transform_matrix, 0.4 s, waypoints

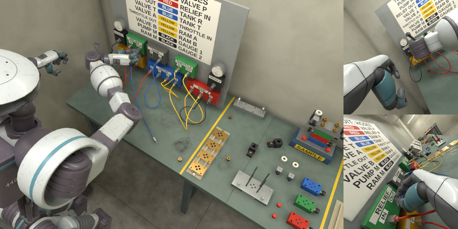R 842 202 1017, 97 0 -23, -1 -100 -1, 1, tips 22 50 152, 34 71 154, 8 72 152. L 517 458 1006, 43 0 -90, -90 0 -43, 19, tips 24 -30 133, 25 -86 135, 9 -55 92. Base. Camera -65 -650 2067, 50 32 -80, 56 -83 2
right matrix: 0.226 -0.006 0.974 0.842 -0.007 -1.000 -0.005 0.202 0.974 -0.006 -0.226 1.017; gripper: 0.001; thumb: 0.022 0.050 0.152; index: 0.034 0.071 0.154; middle: 0.008 0.072 0.152
left matrix: 0.002 -0.902 0.431 0.517 -1.000 -0.004 -0.003 0.458 0.005 -0.431 -0.902 1.006; gripper: 0.019; thumb: 0.024 -0.030 0.133; index: 0.025 -0.086 0.135; middle: 0.009 -0.055 0.092
base: 0.000 0.000 0.000

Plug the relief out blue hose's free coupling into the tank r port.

right matrix: 0.233 0.004 0.973 0.854 -0.066 -0.998 0.020 0.201 0.970 -0.069 -0.232 1.016; gripper: 0.000; thumb: 0.026 0.079 0.139; index: 0.031 0.055 0.148; middle: 0.008 0.060 0.147
left matrix: 0.002 -0.903 0.429 0.518 -1.000 -0.004 -0.004 0.458 0.005 -0.429 -0.903 1.005; gripper: 0.020
